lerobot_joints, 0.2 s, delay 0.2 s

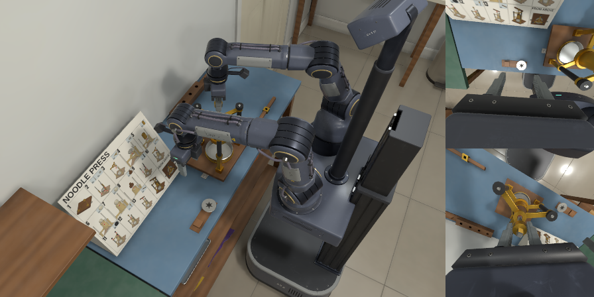R joints -73 51 -58 68 23 90 170, 427 79 1108, 0 0 -100, -53 85 0, 29. L joints -21 6 -29 97 -17 76 -4, 397 324 1070, 0 0 -100, 0 -100 0, 60. Torso joints 498. Base. Camera -28 857 2077, 29 -51 -81, -87 -48 -1
{"right_j1.pos": -73.2, "right_j2.pos": 50.9, "right_j3.pos": -58.3, "right_j4.pos": 67.7, "right_j5.pos": 23.0, "right_j6.pos": 89.5, "right_j7.pos": 170.2, "right_grip.pos": 26, "left_j1.pos": -21.4, "left_j2.pos": 6.1, "left_j3.pos": -28.9, "left_j4.pos": 96.6, "left_j5.pos": -17.5, "left_j6.pos": 76.1, "left_j7.pos": -3.5, "left_grip.pos": 55, "t1.pos": 497.8, "forward.pos": 0.0, "left.pos": 0.0, "turn_left.pos": 0.0}

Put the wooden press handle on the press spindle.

{"right_j1.pos": -73.1, "right_j2.pos": 51.1, "right_j3.pos": -58.3, "right_j4.pos": 67.5, "right_j5.pos": 22.9, "right_j6.pos": 89.6, "right_j7.pos": 170.4, "right_grip.pos": 45, "left_j1.pos": -21.4, "left_j2.pos": 6.1, "left_j3.pos": -28.9, "left_j4.pos": 96.6, "left_j5.pos": -17.5, "left_j6.pos": 76.1, "left_j7.pos": -3.6, "left_grip.pos": 55, "t1.pos": 497.9, "forward.pos": 0.0, "left.pos": 0.0, "turn_left.pos": 0.0}
